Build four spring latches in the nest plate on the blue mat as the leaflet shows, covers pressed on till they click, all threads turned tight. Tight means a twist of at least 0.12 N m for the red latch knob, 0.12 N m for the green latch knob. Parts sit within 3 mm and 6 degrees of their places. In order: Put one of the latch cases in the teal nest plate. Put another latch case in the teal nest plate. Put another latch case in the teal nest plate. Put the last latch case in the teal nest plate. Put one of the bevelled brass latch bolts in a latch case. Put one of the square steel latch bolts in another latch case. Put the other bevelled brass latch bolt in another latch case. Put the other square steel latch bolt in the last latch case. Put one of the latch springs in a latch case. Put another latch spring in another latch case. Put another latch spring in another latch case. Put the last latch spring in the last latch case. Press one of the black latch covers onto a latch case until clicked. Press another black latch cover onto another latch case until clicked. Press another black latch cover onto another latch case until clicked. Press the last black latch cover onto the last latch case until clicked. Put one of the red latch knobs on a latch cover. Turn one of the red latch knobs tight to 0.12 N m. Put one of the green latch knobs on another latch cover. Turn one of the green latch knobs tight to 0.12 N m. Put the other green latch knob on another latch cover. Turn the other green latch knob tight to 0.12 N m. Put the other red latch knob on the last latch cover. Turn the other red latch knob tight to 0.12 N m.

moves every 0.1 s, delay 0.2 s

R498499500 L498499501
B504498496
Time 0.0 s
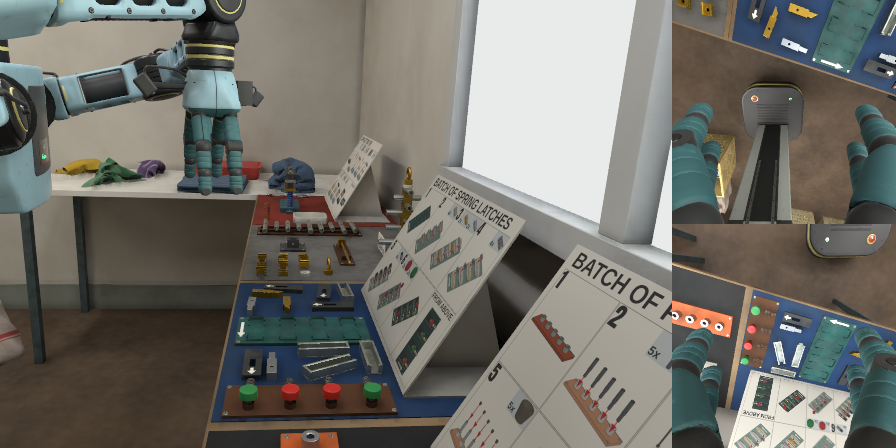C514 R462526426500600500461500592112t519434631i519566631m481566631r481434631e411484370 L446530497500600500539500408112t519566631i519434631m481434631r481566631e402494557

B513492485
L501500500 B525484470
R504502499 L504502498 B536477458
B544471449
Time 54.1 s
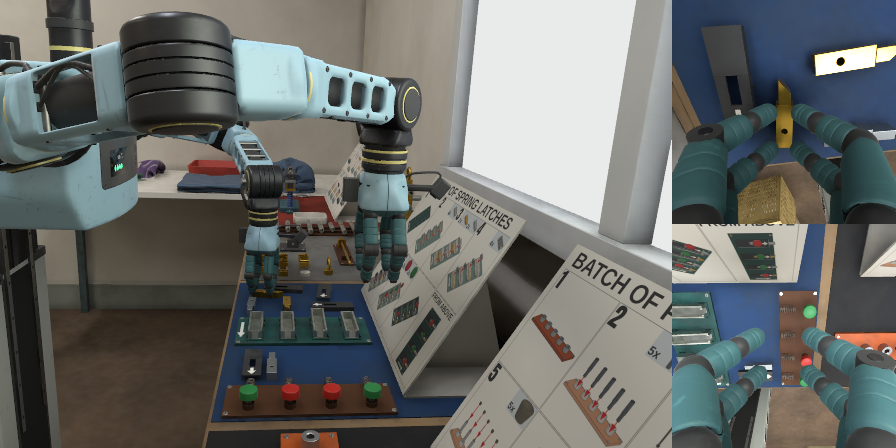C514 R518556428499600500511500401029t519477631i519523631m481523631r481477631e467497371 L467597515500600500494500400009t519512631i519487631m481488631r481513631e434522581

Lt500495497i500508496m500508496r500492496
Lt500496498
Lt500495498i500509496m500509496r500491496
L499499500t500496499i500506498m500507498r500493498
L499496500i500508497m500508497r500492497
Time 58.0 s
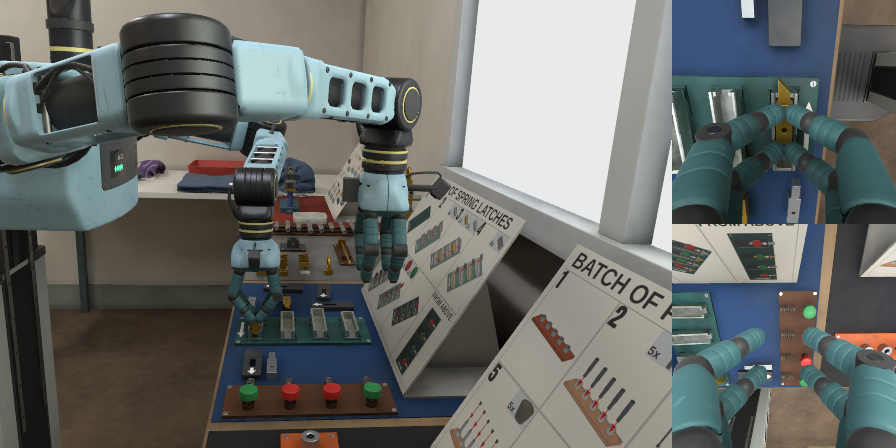C514 R518556428499600500511500401029t519477631i519523631m481523631r481477631e467497370 L470593469502600491401501489000t519507630i519493630m481493630r481507630e460523549

L499502497506500501500
hold
hold
hold
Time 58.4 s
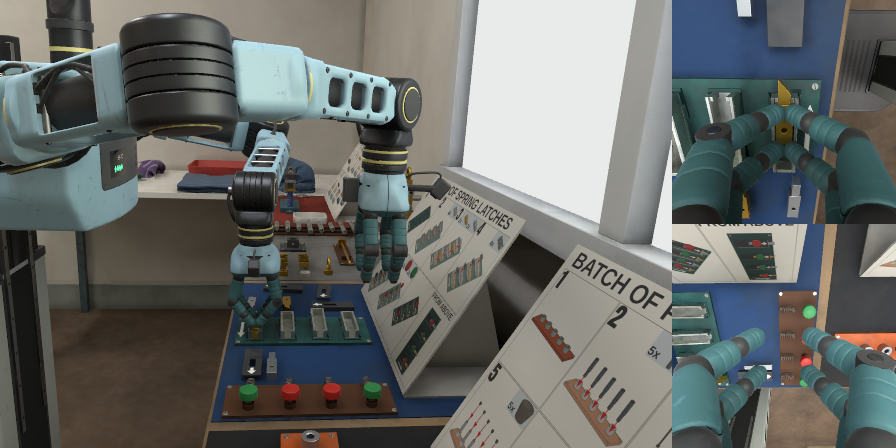C514 R518556428499600500511500401029t519477631i519523631m481523631r481477631e467497370 L470594468501600499401501489000t519507630i519493630m481493630r481507630e462523544

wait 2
Lt500487494
Lt500492496i500514493m500514493r500486493
L499500501t500500499i500502498m500502498r500498498
Lt500507501i500493501m500493501r500506501
Lt500508501i500492501m500492501r500508501
Li500492502
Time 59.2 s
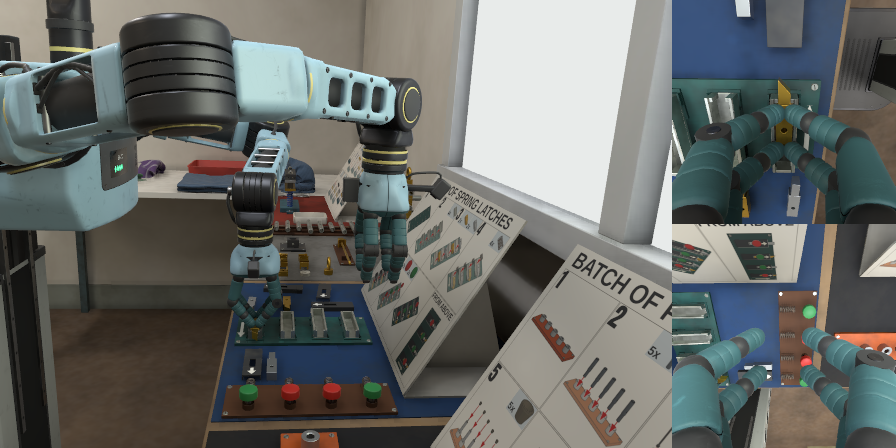C514 R518556428499600500511500401029t519477631i519523631m481523631r481477631e467497370 L470594468501600500401501489000t519507630i519493630m481493630r481507630e463523543

Lt500504501m500494501r500506501
Lt500501501m500498501r500502501
Lm500499500
Lt500499500
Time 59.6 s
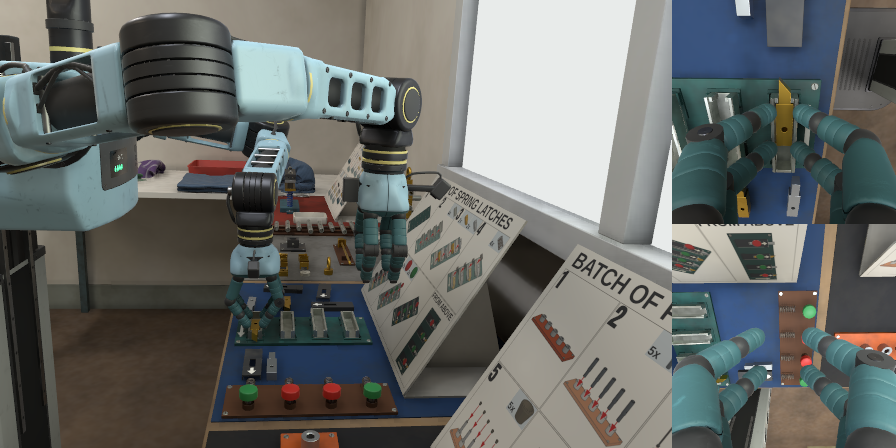C514 R518556428499600500511500401029t519477631i519523631m481523631r481477631e467497370 L470594468501600500401501489013t519515631i519486631m481486631r481514631e463523543

L499498501
L499495503
L498491507500501500500
L495489516
L493489526500502500500
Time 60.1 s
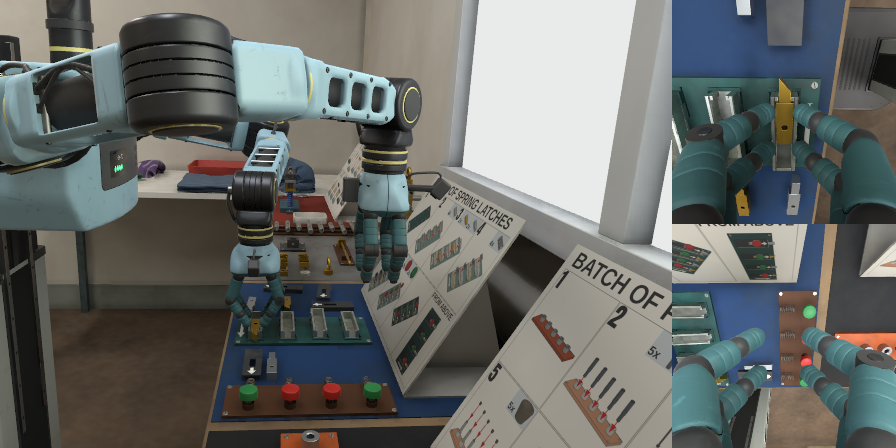C514 R518556428499600500511500401029t519477631i519523631m481523631r481477631e467497370 L470594469501600500401501489013t519515631i519485631m481485631r481515631e463523543

L490490537
L488492546
L487496551500502501500
L487500551
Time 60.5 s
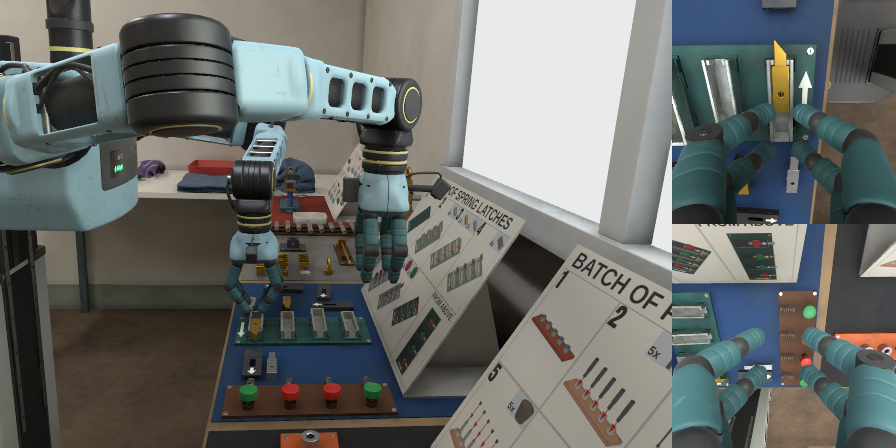C514 R518556428499600500511500401029t519477631i519523631m481523631r481477631e467497370 L469591475501600500400501491013t519515631i519485631m481485631r481515631e460520550

L488503546501502501500
L490505539
L492505530501501501500
L494504521
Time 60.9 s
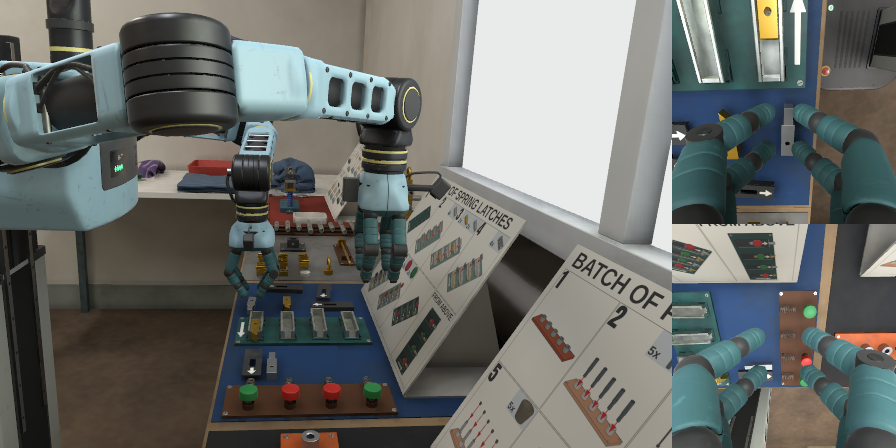C514 R518556428499600500511500401029t519477631i519523631m481523631r481477631e467497370 L465590493501600499400501493013t519515631i519485631m481485631r481515631e452518566

L496502513
hold
hold
hold
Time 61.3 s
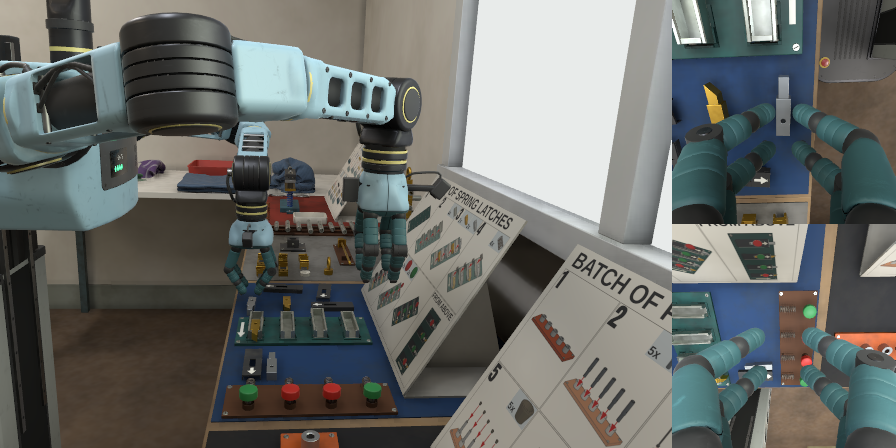C514 R518556428499600500511500401029t519477631i519523631m481523631r481477631e467497370 L463591500500600499400500494013t519515631i519485631m481485631r481515631e446518572

hold
L499502500500501500500
L500506500
L500511500
L500514499
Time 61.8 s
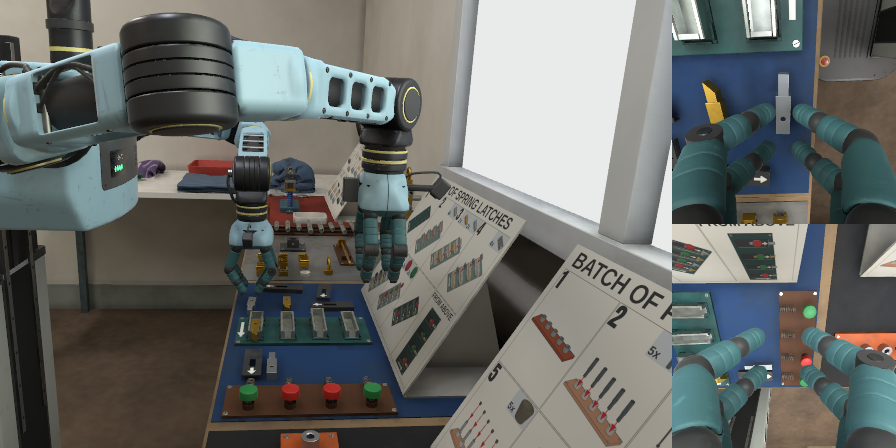C514 R518556428499600500511500401029t519477631i519523631m481523631r481477631e467497371 L463592500500600500400500494013t519515631i519485631m481485631r481515631e445518573

L499513499
L499510499
L499506500
hold
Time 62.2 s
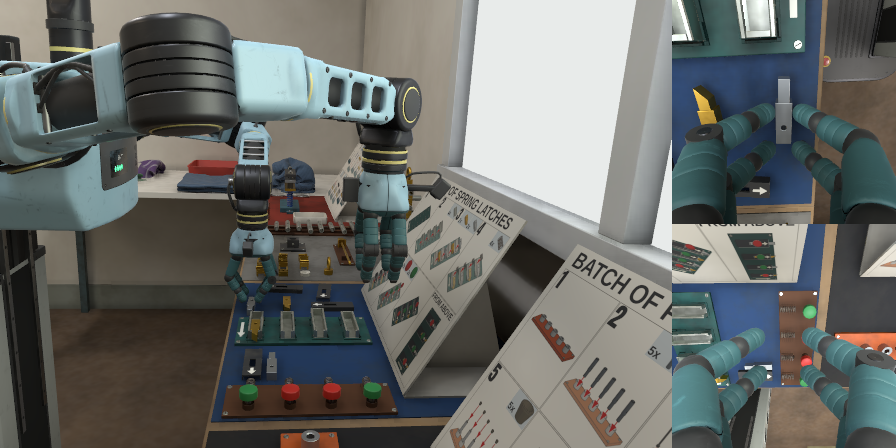C514 R518556428499600500511500401029t519477631i519523631m481523631r481477631e467497371 L463596500500600500400500495013t519515631i519485631m481485631r481515631e446520572

hold
hold
Lt500495500i500505500m500505500r500494500
hold
Lt500495500i500506500r500494500
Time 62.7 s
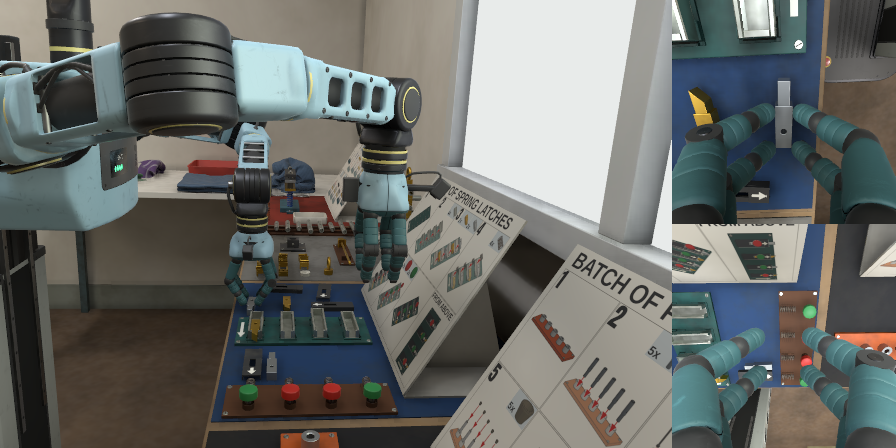C514 R518556428500600500511500401029t519477631i519523631m481523631r481477631e467497371 L463597500500600500400500495013t519515631i519485631m481485631r481515631e446521572

Lt500495500i500503500m500505500r500499500
Lt500497499i500505498m500504499r500494498
Lt500494497i500510495m500509496r500489495
Lt500493497i500512495m500510496r500487495
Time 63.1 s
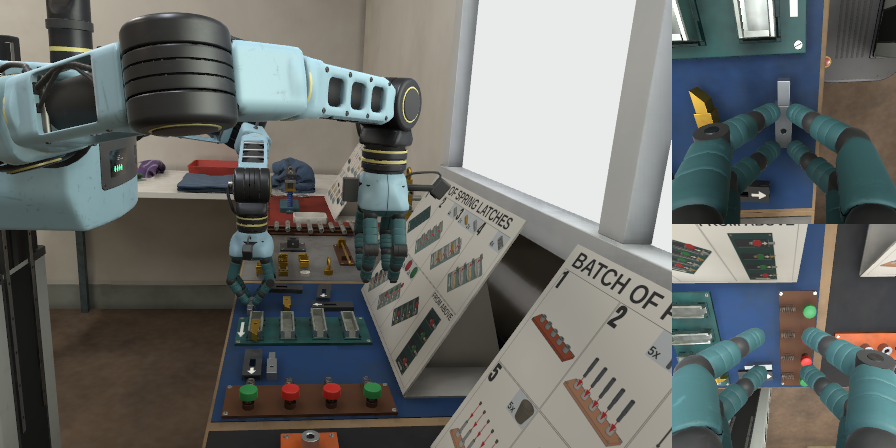C514 R518556428500600500511500401029t519477631i519523631m481523631r481477631e467497371 L463597500500600500400500495003t519509631i519489632m481490631r481511632e446521572

Li500510496m500510496r500489496
L499499500t500493497i500511495m500511495r500488495
L499495500t500492497i500513495m500512495r500487494
L500489500t500492496i500514494m500513494r500486493
L503482496t500491496i500515493m500515493r500485492
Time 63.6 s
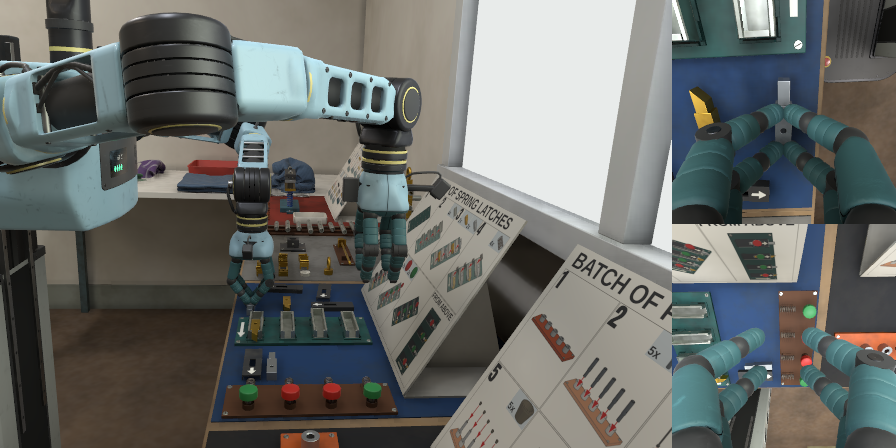C514 R518556428500600500511500401029t519477631i519523631m481523631r481477631e467497371 L463597500500600500400500495000t519507630i519492630m481492630r481507631e446520572

L507477490499500500500t500490495i500516492m500516492r500483492
L514478479498499500500t500489495i500518491m500517491r500482491
L521482469497499500500t500488494i500519490m500518490r500481490
L527488460496498499500i500520489m500519489r500480488e525498471
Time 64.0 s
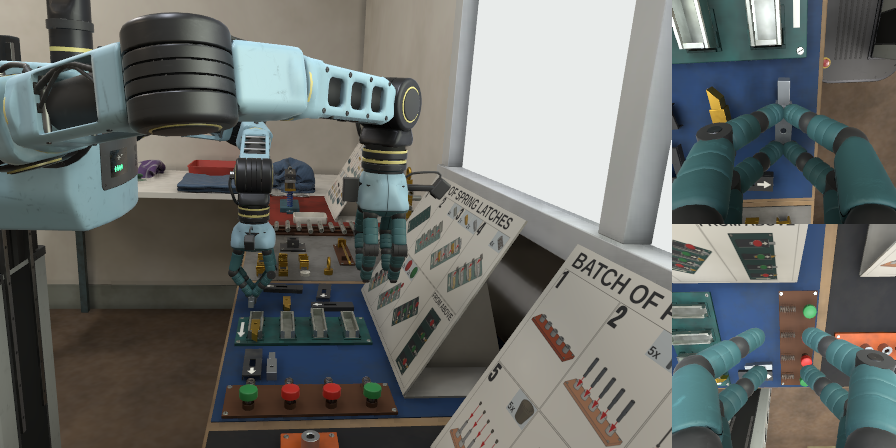C514 R518556428500600500511500401029t519477631i519523631m481523631r481477631e467497371 L465591498500600499400500495000t519507630i519493631m481492631r481506631e447519571

L531493455495498499500t500487493i500521488m500520488r500479488e526500466
L531498455494498499500t500486492i500522487m500522487r500478487
L529502458494498499500
L524504464494498499500
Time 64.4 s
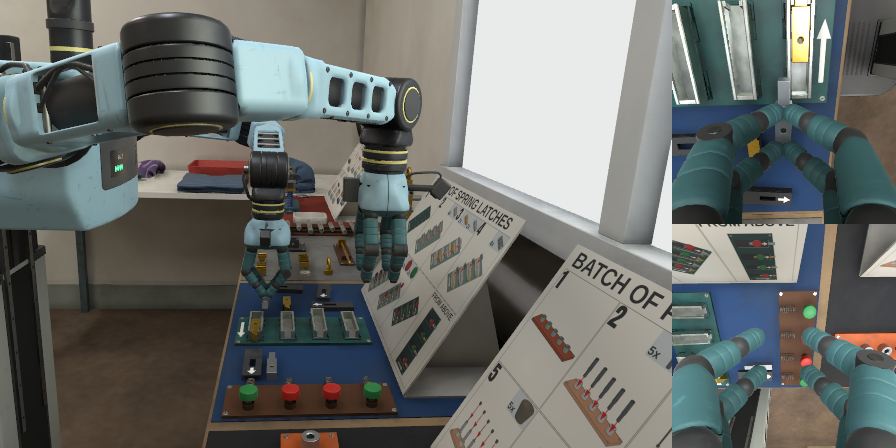C514 R518556428499600500511500401029t519477631i519523631m481523631r481477631e467497371 L474588486500600495400500493000t519507630i519493631m481492631r481506631e454518562

L520505471495498498500
L515504478495498498500
L511503484
hold
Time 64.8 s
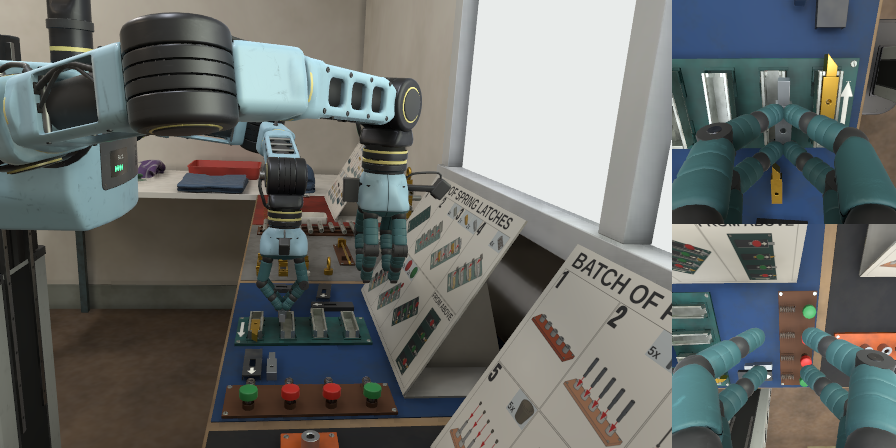C514 R518556428500600500511500401029t519477631i519523631m481523631r481477631e467497370 L482589474500599490400499490000t519507630i519492631m481492631r481506631e460520552

hold
L500500499
hold
hold
